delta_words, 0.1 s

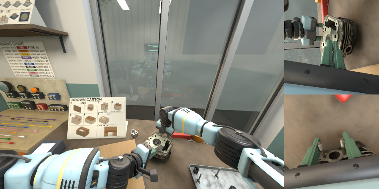R 149 532 483, -1 100 1, 76 1 -65, 47. L 53 436 311, 61 46 65, -31 89 -34, 1. Base. Head -7 23. Camera 571, 0 39 92, 100 0 0

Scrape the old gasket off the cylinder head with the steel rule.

R right 1 away 1 tipaway 0 close 10 L left 28 near 35 tipnear 4 tipleft 3 close 1 B500500500 E501500
